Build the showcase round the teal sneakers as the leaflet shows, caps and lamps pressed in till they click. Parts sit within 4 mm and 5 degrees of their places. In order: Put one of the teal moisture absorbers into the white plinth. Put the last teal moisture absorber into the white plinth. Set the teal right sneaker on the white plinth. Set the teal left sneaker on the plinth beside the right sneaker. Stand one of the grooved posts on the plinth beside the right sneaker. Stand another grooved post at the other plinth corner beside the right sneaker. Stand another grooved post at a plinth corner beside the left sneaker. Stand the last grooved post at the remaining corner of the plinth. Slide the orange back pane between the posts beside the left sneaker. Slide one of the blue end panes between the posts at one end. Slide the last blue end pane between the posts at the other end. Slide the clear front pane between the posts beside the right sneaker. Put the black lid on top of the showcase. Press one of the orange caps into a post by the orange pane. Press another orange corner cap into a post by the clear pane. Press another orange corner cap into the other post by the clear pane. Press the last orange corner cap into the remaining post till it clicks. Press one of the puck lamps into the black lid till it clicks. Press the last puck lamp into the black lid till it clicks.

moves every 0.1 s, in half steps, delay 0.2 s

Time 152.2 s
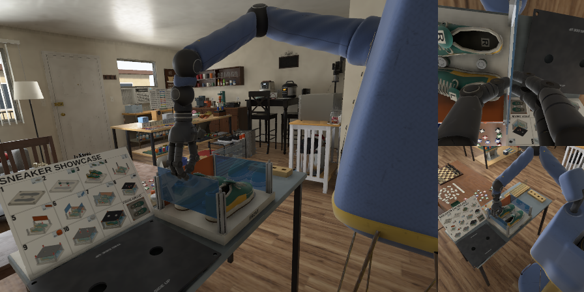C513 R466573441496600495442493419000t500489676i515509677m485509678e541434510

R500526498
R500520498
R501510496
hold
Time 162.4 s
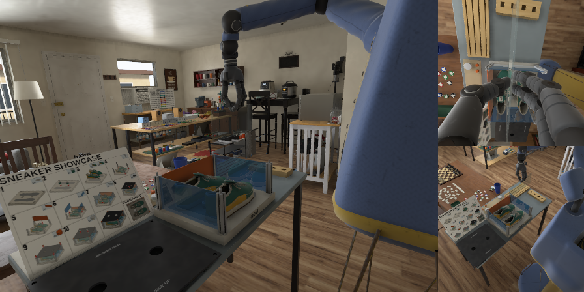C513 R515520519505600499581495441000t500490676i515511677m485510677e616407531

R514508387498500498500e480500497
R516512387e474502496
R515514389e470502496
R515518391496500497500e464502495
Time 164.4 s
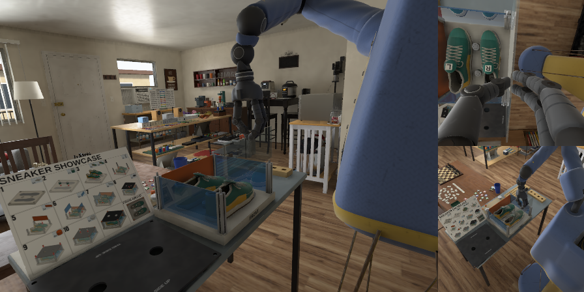C513 R524538452509600498580492441000t500490676i515511677m485510677e587408525

R492504501
R483510506502498500500t500521489i500482491
R485514506
R494512499502500498500
R501510496
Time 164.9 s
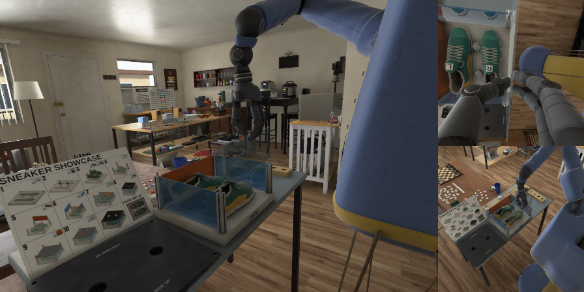C513 R522540453508600498581492442000t500490676i515510677m485510677e585410525

R503508496
R502506498
R500506498
R499504496
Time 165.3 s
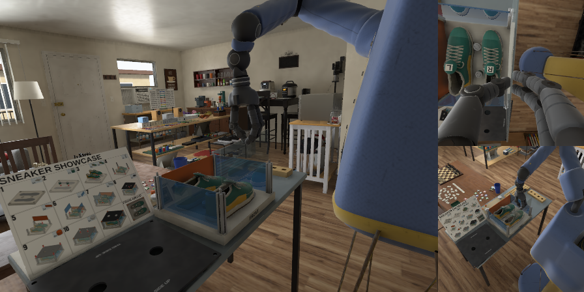C513 R521543454509600499581492442000t500490676i515510677m485510677e583411525

R497504492
hold
R499502494
R501504496
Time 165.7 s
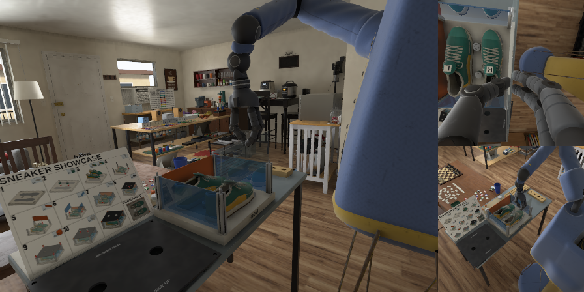C513 R521545453509600499581492442000t500490676i515510677m485510677e581412525

R500508498
R500508498
R501508496
R501506496e500504502
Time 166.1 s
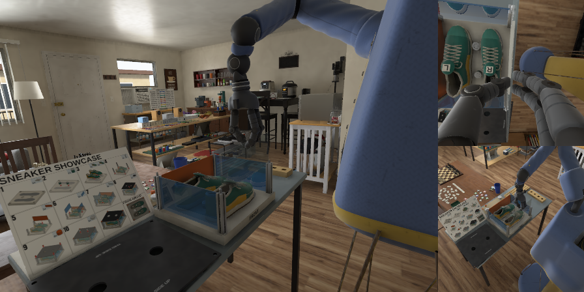C513 R521546453509600499581492442000t500490676i515510677m485510677e580413525

R501502496e504502503
R501498496e504502503
hold
R500498498
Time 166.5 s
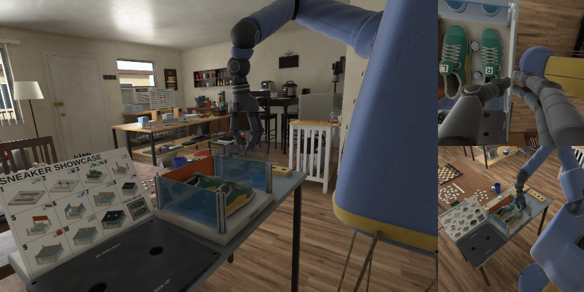C513 R521548453509600499581492442000t500490676i515510677m485510677e580414525

hold
hold
hold
R504512501498500502500
R506530503497500504500
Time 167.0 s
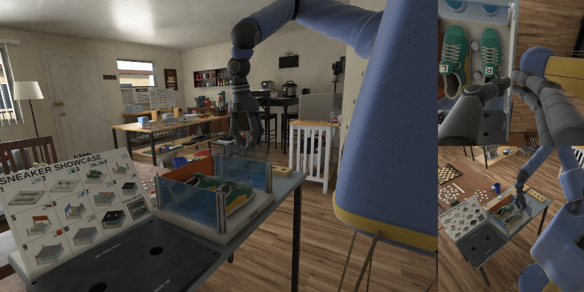C513 R521548453509600499581492442000t500490676i515510677m485510677e580414525

R505546505497500504500
R502554502e487544518
R500558498e480544513
R501562496e476546513
